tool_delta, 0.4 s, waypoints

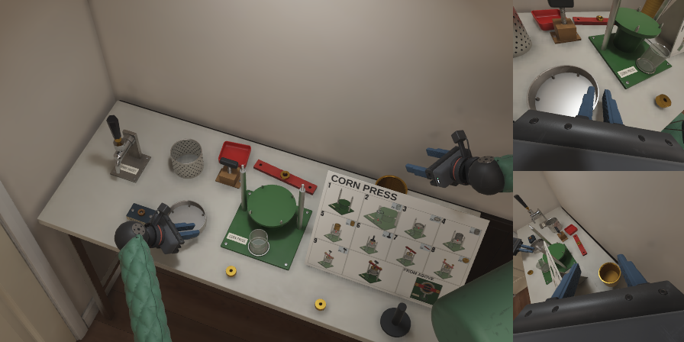R 410 1346 970, -53 57 62, 76 0 65, 68. L -195 1619 924, 70 57 43, 53 0 -85, 16. Base. Camera 2482, -1 82 57, 100 1 0

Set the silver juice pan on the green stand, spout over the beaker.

R500500500 L491500520500500500500 B500500500
